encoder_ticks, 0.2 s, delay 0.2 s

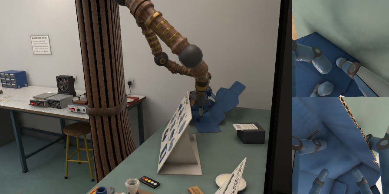R joints 28 49 -119 88 61 -43 -32, 454 116 44, -10 43 -90, -20 87 44, 90, tips 0 -55 178, 57 0 179, 0 55 179, -56 0 179. L joints 52 21 -39 53 57 -102 -129, 516 289 39, -20 -78 -60, 18 57 -80, 15, tips 0 0 179, 34 0 132, 0 -34 132, -100 0 179. Torso joints 615. Base. Camera 308 -1533 629, -11 96 -27, 99 10 -5
2370,2609,696,3047,2739,1553,1689,90,0,-55,178,57,0,179,0,55,179,-56,0,179,2639,2286,1601,2655,2697,884,583,15,0,0,179,34,0,132,0,-34,132,-100,0,179,615,0,0,2048

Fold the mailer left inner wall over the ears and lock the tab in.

2440,2571,688,3048,2721,1613,1741,102,0,-67,181,55,0,179,0,55,179,-56,0,179,2703,2220,1596,2760,2636,859,579,15,0,0,178,34,0,133,0,-35,133,-99,-2,180,614,0,0,2048
